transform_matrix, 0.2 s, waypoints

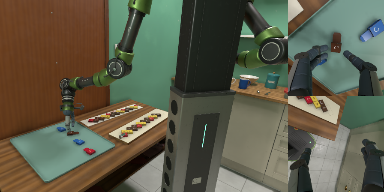R 202 -178 244, 56 0 -83, 72 -49 48, 126, tips 0 -75 146, 12 74 147, -12 74 147. L 258 569 50, 0 0 -100, -100 10 0, 39, tips 0 28 145, 12 -28 146, -12 -28 146. Base. Camera -774 474 570, 90 -30 -31, -30 -95 5
right matrix: 0.408 0.722 0.559 0.202 0.870 -0.494 0.003 -0.178 0.278 0.485 -0.829 0.244; gripper: 0.126; thumb: 0.000 -0.075 0.146; index: 0.012 0.074 0.147; middle: -0.012 0.074 0.147
left matrix: -0.099 -0.995 -0.002 0.258 -0.995 0.099 -0.003 0.569 0.003 0.002 -1.000 0.050; gripper: 0.039; thumb: 0.000 0.028 0.145; index: 0.012 -0.028 0.146; middle: -0.012 -0.028 0.146
base: 0.000 0.000 0.000

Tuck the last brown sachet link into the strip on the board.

right matrix: 0.408 0.722 0.558 0.202 0.869 -0.494 0.003 -0.178 0.278 0.484 -0.830 0.244
left matrix: -0.098 -0.995 -0.001 0.259 -0.995 0.098 -0.002 0.568 0.002 0.001 -1.000 0.026
